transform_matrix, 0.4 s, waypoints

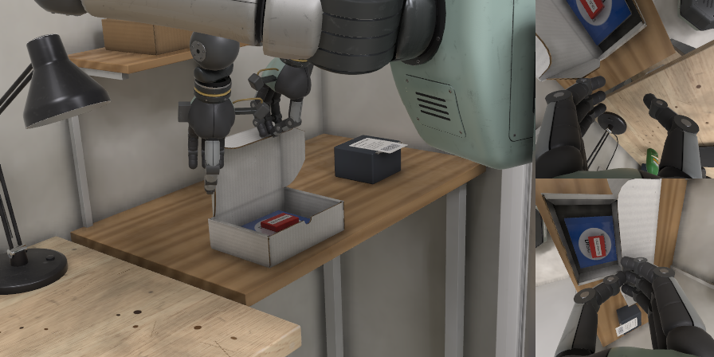R 609 74 219, 38 14 -91, 85 32 41, 0, tips 0 -6 144, 23 4 146, 0 6 147, -23 0 145. L 510 253 194, 29 1 -96, -91 32 -27, 55, tips 0 37 145, 23 -36 146, 0 -36 146, -23 -36 146. Base. Camera -717 738 616, 85 -41 -32, -45 -89 -6
right matrix: -0.350 0.855 0.383 0.609 0.937 0.322 0.136 0.074 -0.007 0.407 -0.913 0.219; gripper: 0.000; thumb: 0.000 -0.006 0.144; index: 0.023 0.004 0.146; middle: 0.000 0.006 0.147; ring: -0.023 0.000 0.145
left matrix: -0.303 -0.908 0.289 0.510 -0.948 0.319 0.010 0.253 -0.101 -0.271 -0.957 0.194; gripper: 0.055; thumb: 0.000 0.037 0.145; index: 0.023 -0.036 0.146; middle: 0.000 -0.036 0.146; ring: -0.023 -0.036 0.146
base: 0.000 0.000 0.000

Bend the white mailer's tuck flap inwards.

right matrix: -0.351 0.855 0.382 0.619 0.936 0.323 0.137 0.078 -0.006 0.406 -0.914 0.195; thumb: 0.000 0.000 0.141; index: 0.023 0.001 0.145; middle: 0.000 0.000 0.144; ring: -0.023 0.001 0.145
left matrix: -0.303 -0.908 0.290 0.508 -0.948 0.319 0.010 0.253 -0.101 -0.272 -0.957 0.195; index: 0.023 -0.036 0.147
base: 0.000 0.000 -0.001
